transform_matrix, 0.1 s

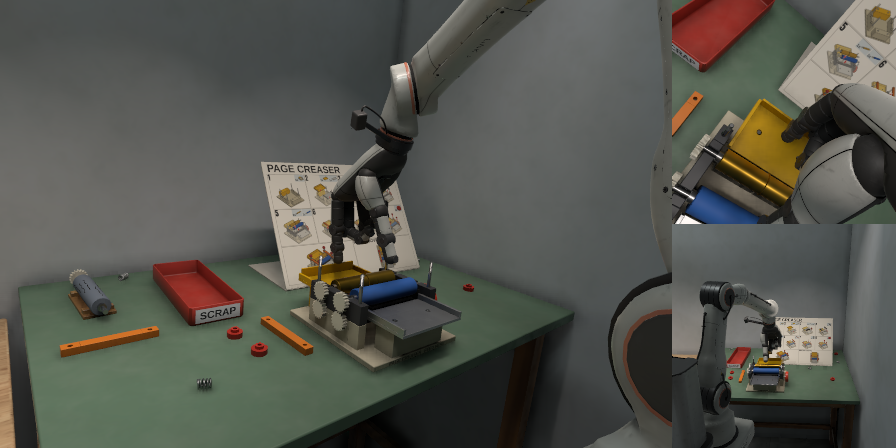R 589 -28 136, -27 -6 -96, 94 20 -28, 77, tips 21 1 179, 28 135 180, 7 63 132, -14 57 94, -31 56 84. Base. Camera -39 358 335, 87 -45 -20, -44 -89 8
matrix: -0.212 0.939 -0.271 0.589 0.977 0.202 -0.065 -0.028 -0.006 -0.279 -0.960 0.136; gripper: 0.077; thumb: 0.021 0.001 0.179; index: 0.028 0.135 0.180; middle: 0.007 0.063 0.132; ring: -0.014 0.057 0.094; little: -0.031 0.056 0.084
base: 0.000 0.000 0.000

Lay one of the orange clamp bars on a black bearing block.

matrix: -0.212 0.939 -0.271 0.589 0.977 0.202 -0.065 -0.028 -0.006 -0.279 -0.960 0.135; gripper: 0.098; thumb: 0.022 -0.015 0.175; index: 0.021 0.148 0.176; middle: 0.009 0.060 0.110; ring: -0.014 0.058 0.094; little: -0.030 0.056 0.084
